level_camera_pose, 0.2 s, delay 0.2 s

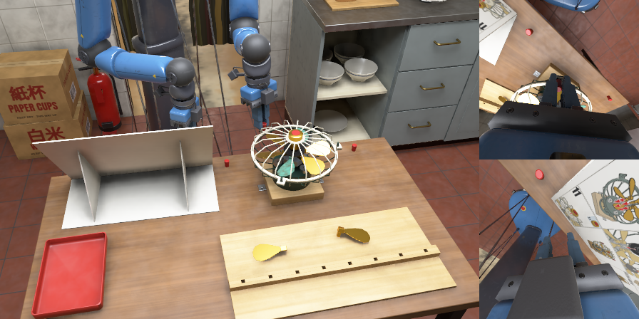R -161 809 1003, 0 100 0, -34 0 -94, 32. L 55 752 1001, 9 99 -11, 77 0 64, 13. Base. Camera 901, -1 67 75, 100 1 0
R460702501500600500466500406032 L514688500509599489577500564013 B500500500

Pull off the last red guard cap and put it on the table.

R462699500501600500462500407056 L517678500508599487579501562000
